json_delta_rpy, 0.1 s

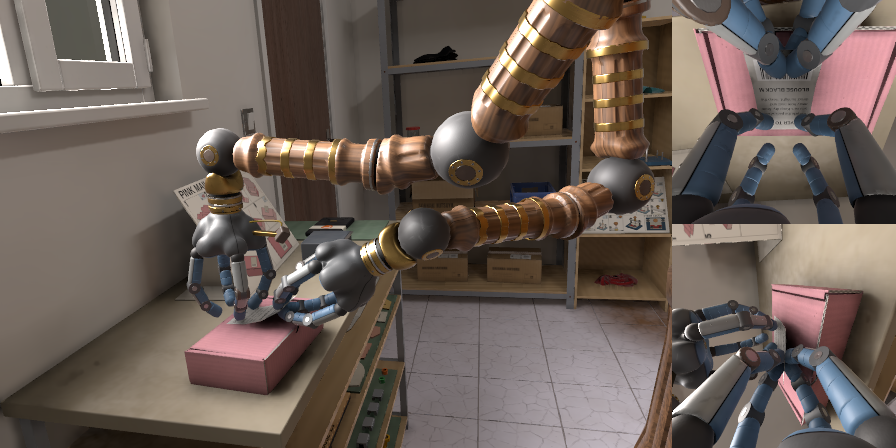R 616 1 92, 88 0 -47, -33 71 -63, 3, tips 0 -10 178, 12 1 178, 0 12 177, -12 0 178. L 723 -8 84, 5 -1 -100, -65 76 -4, 47, tips 0 34 179, 33 0 179, 0 -33 179, -33 0 179. Base. Camera 266 786 454, 29 -92 -25, -96 -28 -8

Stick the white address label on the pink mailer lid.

{"right": {"position": {"x": -0.4, "y": -0.1, "z": -0.1}, "grip": 0.00}, "left": {"position": {"x": 0.1, "y": -0.1, "z": -3.3}, "grip": 0.25}}
